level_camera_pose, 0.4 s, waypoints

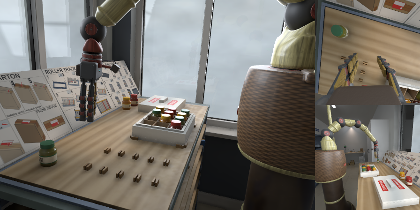R -224 242 763, -6 100 1, 1 -1 100, 60. Base. Camera 395, 1 26 97, 100 -6 0
R444561441494600501501499600060 B500500500

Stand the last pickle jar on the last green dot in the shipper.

R421565414492600499479500598060
